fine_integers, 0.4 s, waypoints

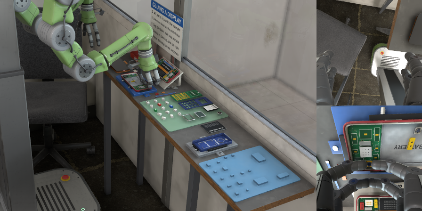R 467 -127 15, 18 -1 -98, 0 100 -1, 6, tips 19 -10 129, 18 11 129, -18 6 129, -18 -6 129. L 351 315 79, 0 0 -100, 12 -99 0, 126, tips 18 74 147, 18 -74 147, -18 -74 147, -18 74 147. Base. Camera -405 -1746 961, 43 76 -49, 88 -47 5
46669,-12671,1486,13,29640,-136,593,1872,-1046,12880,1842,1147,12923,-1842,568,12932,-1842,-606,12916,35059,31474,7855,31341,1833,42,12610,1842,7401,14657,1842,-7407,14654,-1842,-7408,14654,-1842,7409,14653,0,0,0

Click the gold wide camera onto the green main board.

46106,-12762,-458,29,29661,-31,0,1876,-209,12573,1842,-298,12238,-1842,-432,12334,-1842,393,12318,35129,31448,7862,31353,1834,14,12610,1842,7401,14657,1842,-7410,14652,-1842,-7410,14652,-1842,7409,14653,0,15,3
